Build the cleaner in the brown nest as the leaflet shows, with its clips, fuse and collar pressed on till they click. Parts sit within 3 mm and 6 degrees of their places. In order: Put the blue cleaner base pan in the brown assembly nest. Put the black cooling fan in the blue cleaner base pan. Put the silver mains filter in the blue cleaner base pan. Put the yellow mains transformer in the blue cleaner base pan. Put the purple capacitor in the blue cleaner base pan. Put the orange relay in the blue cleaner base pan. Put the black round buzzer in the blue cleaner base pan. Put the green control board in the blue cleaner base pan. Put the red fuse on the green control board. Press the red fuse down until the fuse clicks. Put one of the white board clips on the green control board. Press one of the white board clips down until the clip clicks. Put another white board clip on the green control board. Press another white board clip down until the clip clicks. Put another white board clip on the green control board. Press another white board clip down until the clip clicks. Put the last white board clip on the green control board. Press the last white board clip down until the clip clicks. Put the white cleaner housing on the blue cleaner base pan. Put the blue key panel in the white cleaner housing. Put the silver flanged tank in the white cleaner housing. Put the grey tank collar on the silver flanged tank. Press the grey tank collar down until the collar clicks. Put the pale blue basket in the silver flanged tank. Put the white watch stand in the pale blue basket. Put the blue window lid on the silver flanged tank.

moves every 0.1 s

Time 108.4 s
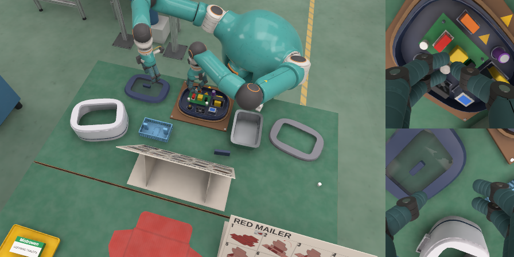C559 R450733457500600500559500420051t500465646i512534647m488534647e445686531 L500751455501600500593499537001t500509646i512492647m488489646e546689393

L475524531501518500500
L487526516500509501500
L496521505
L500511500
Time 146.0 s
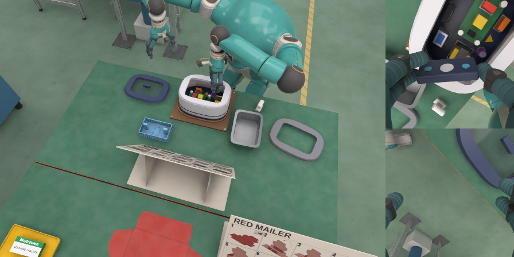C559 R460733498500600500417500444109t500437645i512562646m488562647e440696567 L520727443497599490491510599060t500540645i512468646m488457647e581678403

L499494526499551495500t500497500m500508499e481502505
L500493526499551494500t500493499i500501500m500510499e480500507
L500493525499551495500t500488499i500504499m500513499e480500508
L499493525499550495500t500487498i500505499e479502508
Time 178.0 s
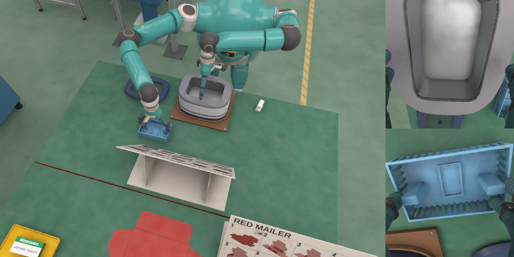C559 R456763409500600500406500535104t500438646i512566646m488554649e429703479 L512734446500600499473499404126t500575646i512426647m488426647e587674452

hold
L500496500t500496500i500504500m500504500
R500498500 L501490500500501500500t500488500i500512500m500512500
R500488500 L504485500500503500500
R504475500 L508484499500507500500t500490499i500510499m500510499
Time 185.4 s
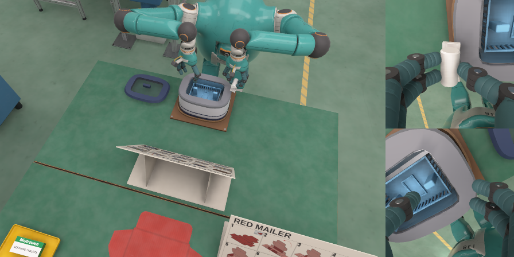C559 R491730455501600500433500574055t500459645i512531647m488529647e427684488 L540728445506600498408506538016t500516645i512483646m488484646e614679447

R461517513500523500500t500512500i500489500m500495500 L439482503499494500500
R461517514500522501500t500512500i500494500m500495500 L438485504500494501500
R461517514500522501500t500512500i500496500 L441494504500494501500
R462517513500522501500t500501500i500497500 L458518502499496501500
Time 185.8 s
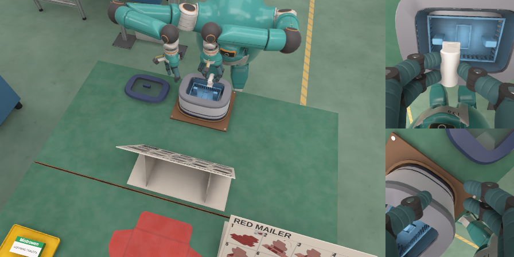C559 R474737461500600500461500592034t500472646i512523647m488523647e417688506 L515724447506600499405506530016t500516645i512483646m488484646e587677450

R462517513500522500500t500503499i500495499m500495499 L478540501499498500500e482517498
R462517513500522500500t500501500i500499500m500499500 L493541499e494516495
R461516513500522501500t500507499i500497499m500497499 L499529499500499501500
R461516514500523501500t500502500i500502500m500502500 L500515500
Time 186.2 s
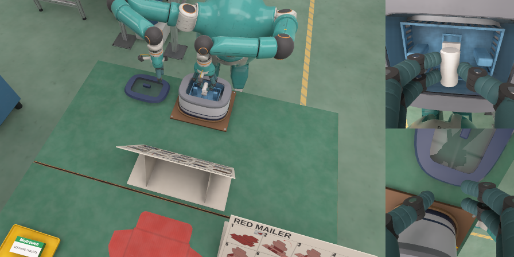C559 R459744466500600500490500599030t500474645i512520647m488521646e412690525 L511739446506600498404506528016t500516645i512483646m488484646e582683449

R462517514500523500500t500501500i500500499m500500499 L500505500
R464519512500521500500t500501500i500502500m500502500e500503533
R466522511500519501500
R475524508500514501500
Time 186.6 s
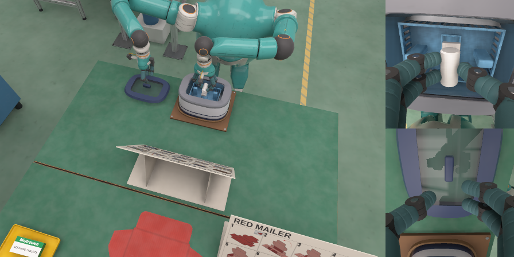C559 R441754472500600500525500597029t500476645i512521646m488522646e412691540 L511740446506600498404506528016t500516645i512483646m488484646e582684449

R485525505500508501500
R494521502500504500500
R498515501500501500500
R500508501
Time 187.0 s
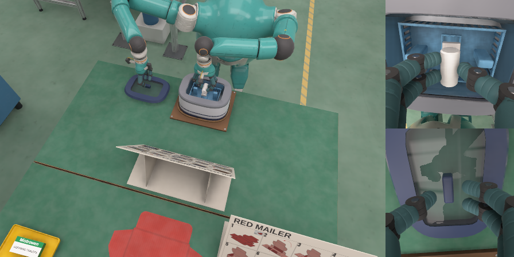C559 R439762473500600500530500596029t500476645i512522646m488522646e412690542 L511740446506600498404506528016t500516645i512483646m488484646e582684449

hold
hold
hold
L501503500500501500500
L502507499500502500500
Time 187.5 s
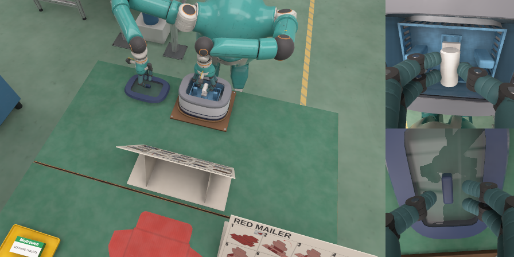C559 R439762473500600500529500596029t500476645i512522646m488522646e412690542 L512741446506600498404506529016t500516645i512483646m488484646e583684449

L502512499
L501513499
L500510500
L500507501
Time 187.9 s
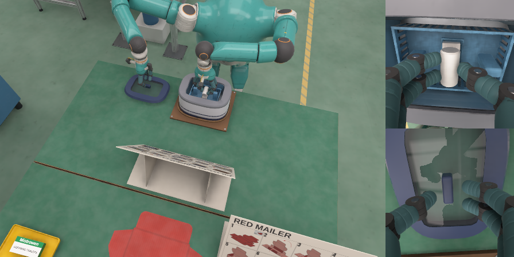C559 R439762473500600500529500596029t500476645i512522646m488522646e412690542 L512746446506600498405506530016t500516645i512483646m488484646e583686448

L500505500
L500504500
L500503500
hold
hold
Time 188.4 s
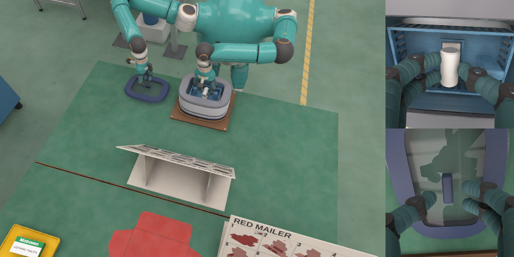C559 R439762473500600500529500596029t500476645i512522646m488522646e412690542 L512747446506600498405506530015t500516645i512483646m488484646e583687447

R499505498t500504500i500496500m500496500 L500500500t500495499i500504499m500504499
R499510497 L500499500t500501500i500501500m500501500
R500512498 L500498500t500502500i500498500m500498500
R500511499t500504500i500496500m500496500 L500498500t500503500i500497500m500497500
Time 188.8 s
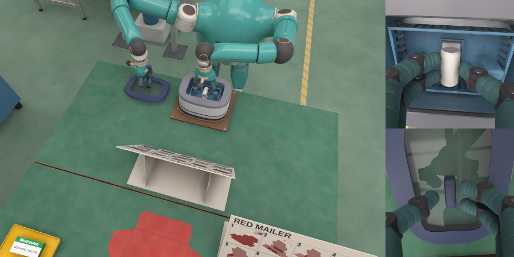C559 R439765473500600500529500596022t500480645i512518646m488519646e412690541 L512747446506600498405506530018t500518645i512483646m488483647e583687447

R500508500t500504501i500496501m500496501 L500495500i500497500
R500504500 L500491500m500497500
R500502500t500504500i500495500m500496500 L500488500t500502500
Rt500505500i500494500m500494500 L500487500i500499500
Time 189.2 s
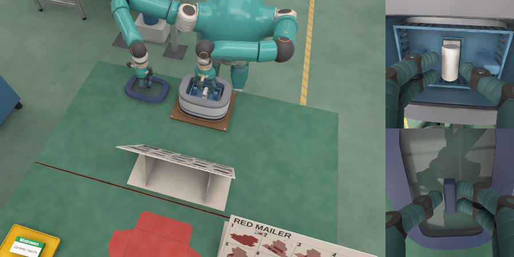C559 R439768473500600500529500596014t500484646i512515647m488515647e412690540 L512743446506600498405506530023t500520645i512480646m488480646e583685448

Rt500506500i500494500m500494500 L500492500
Rt500501500i500499500m500499500 Lt500501500
Rt500506497i500494497m500495498
Rt500512494i500490495m500491495 L500500499
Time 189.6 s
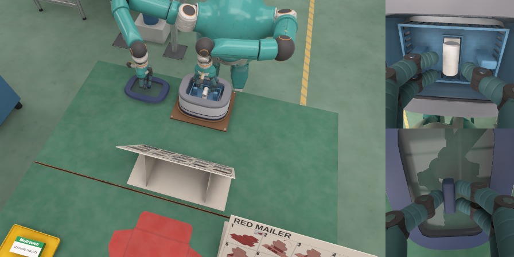C559 R439768473500600500529500596011t500485646i512513647m488513647e412690540 L512741446506600498405506530025t500522645i512480646m488479646e583684448

Rt500517492i500487494m500488494
hold
R500498500i500487495m500488496 L502499500
R500488500 L509495500500499500500
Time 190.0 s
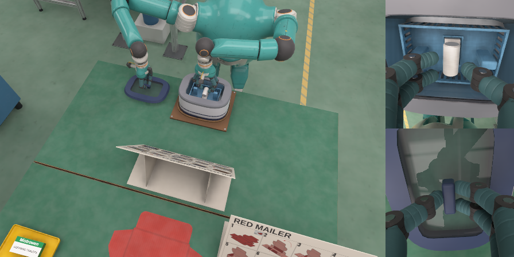C559 R439768473500600500529500596009t500486645i512512647m488512646e412690540 L512741446506600498405506530025t500522645i512479646m488479646e584684448

R500475500 L520491499500497501500
R501460500 L538491497500493501500
R504448499e500502502 L554493495500490501500
R516446495 L562494495500489502500
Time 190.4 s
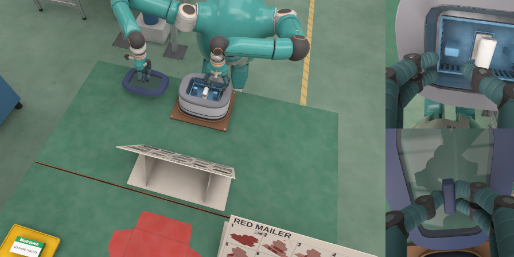C559 R439751472500600500530500596009t500486645i512512647m488512647e412690543 L528737445504600498402505520025t500522645i512479646m488479646e600682446

R530451490 L563494495501489502500e566496504
R543463485501499500500 L564495494501488501500e565497510
R552473481 L564494495501488501500e562499515
R556478480 L561494495501489501500e560502519
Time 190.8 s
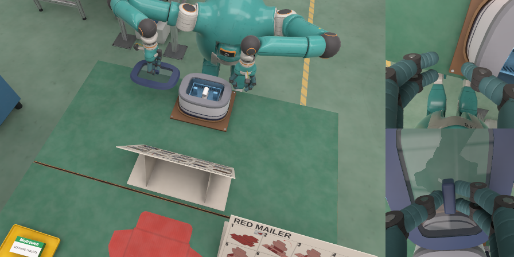C559 R456734466500600500529500596009t500486645i512512647m488512647e412689525 L555735443501600499400501503025t500522645i512479646m488479646e629681450

R556479481 L556495495501490501500e553502522
R555479481 L543496497500492500500
R555479480 L529497498500495500500
R555479480500499500500e533486445 L514500498
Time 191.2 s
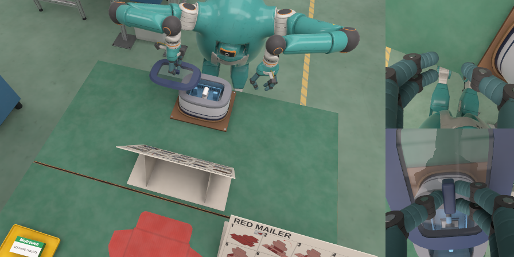C559 R481725458500600500529500596009t500486645i512512647m488512647e421685499 L575733441500600500400500491025t500522645i512479646m488479646e647682458

R556479481e538483451 L504500499
R557481481e542483455
R554487482
R541510486
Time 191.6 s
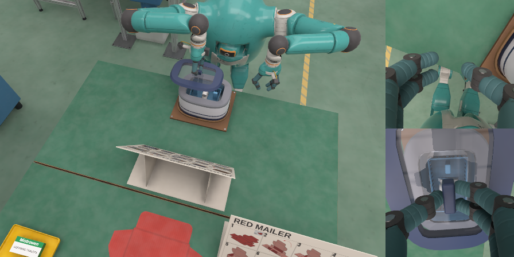C559 R505717450499600500528500596009t500486645i512512647m488512647e439678479 L576733441500600500400500491025t500522645i512479646m488479646e648682459

R526533491 L500501500500499500500
R511536495
R503527499m500488495 L499500500500500500500
R500514500
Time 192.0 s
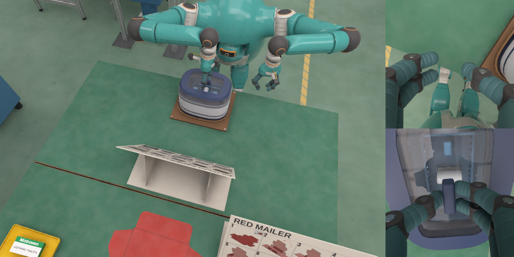C559 R512730447499600500528500596009t500486645i512512647m488512647e443683473 L576733441500600500401500490025t500522645i512479646m488479646e648682458

hold
hold
hold
R499506500501501498500
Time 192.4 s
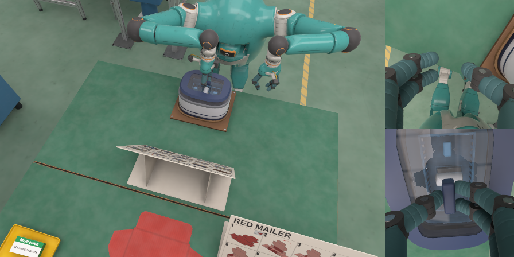C559 R512731447500600500528500596008t500486645i512512647m488512647e443683473 L576733441500600500400500490025t500522645i512479646m488479646e648682458

R498512500
R498512500501501499500 L500500500
R500507500501500499500
R501506500
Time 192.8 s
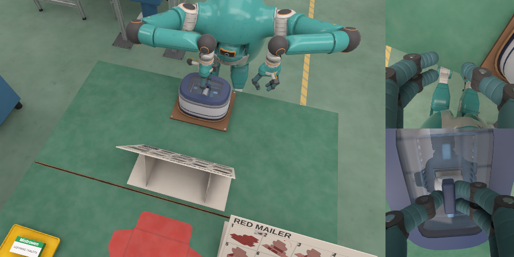C559 R512736447502600502529497596008t500486645i512512647m488512647e441686473 L576733441500600500400500490025t500522645i512479646m488479646e648682458

R500505500
R500503501
hold
R500501500
hold
Rt500512495i500491496m500490496
R500500500t500504499i500497499m500497499
R499499500t500499500i500501500m500501500
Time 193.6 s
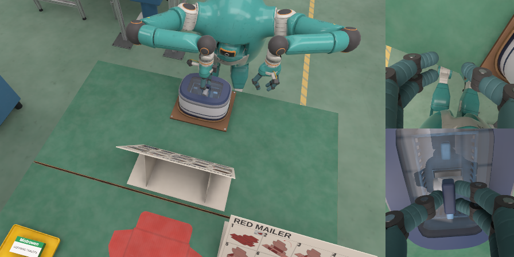C559 R512737448502600502529497596009t500486645i512512647m488512647e441686473 L576733441500600500400500490025t500522645i512479646m488479646e648682458

R499498500t500498500i500502500m500502500
R500497500t500497500i500503500m500503500
R500493501t500496500i500504500m500504500
R498489502t500488500i500512500m500512500
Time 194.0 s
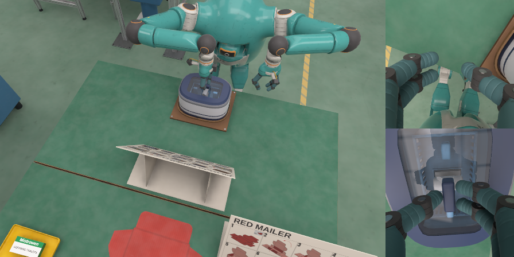C559 R512735448502600502529497596016t500482646i512515647m488515647e441686473 L576733441500600500400500490025t500522645i512479646m488479646e648682458

R493486504t500481500i500519500m500519500
R487484507t500481500i500520500m500520500
R480484511e485492518
R474486514m500508499e479494524
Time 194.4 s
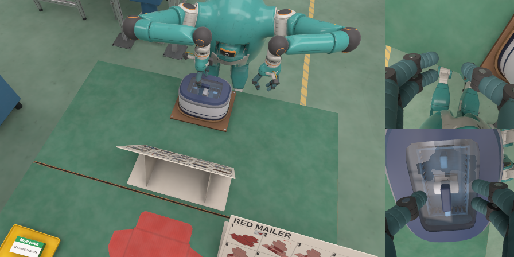C559 R507729451502600502529498596054t500463646i512535647m488535647e437683478 L576733441500600500400500490025t500522645i512479646m488479646e648682458

R470487517e477497527
R469486517e477498529
R471486516500500500500
R473487516
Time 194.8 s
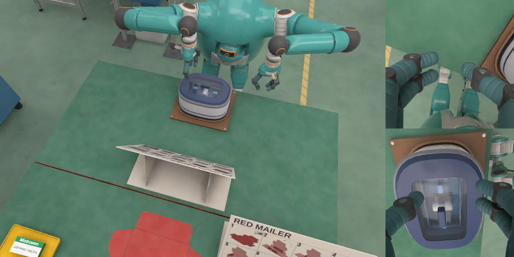C559 R495724457503600502529498596059t500461646i512537647m488538646e427682490 L576733441500600500400500490025t500522645i512479646m488479646e648683458

R476489513
R480492510
R486494508
R491496506
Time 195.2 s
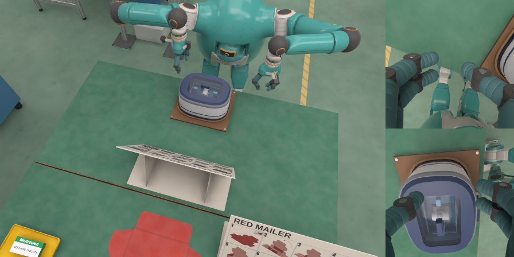C559 R485719463503600502529498596060t500461646i512537647m488538646e422682499 L576733441500600500400500490025t500522645i512479646m488479646e648683458

R495497503
hold
hold
hold
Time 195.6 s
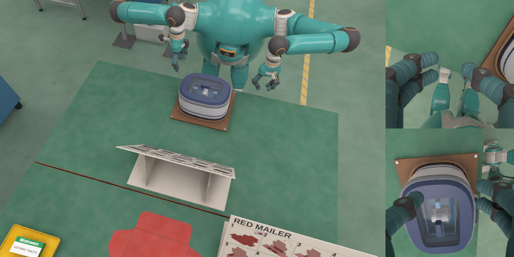C559 R483718464502600502529498596060t500461646i512537647m488538646e421683500 L576733441500600500400500490025t500522645i512479646m488479646e648683458

hold
hold
hold
hold
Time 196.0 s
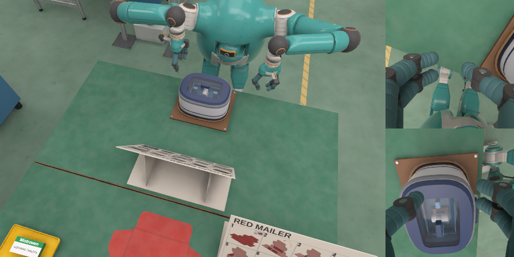C559 R483718464502600502529498596060t500461646i512537647m488538646e421683500 L576733441500600500400500490025t500522645i512479646m488479646e648683458

hold
hold
hold
hold
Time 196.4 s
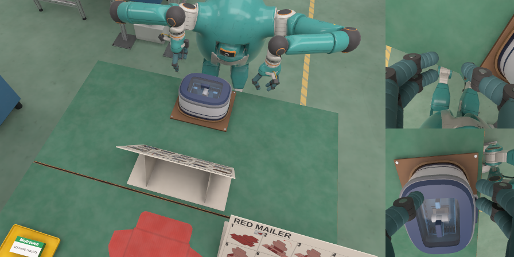C559 R483718464502600502529498596060t500461646i512537647m488538646e421683500 L576733441500600500400500490025t500522645i512479646m488479646e648683458

done
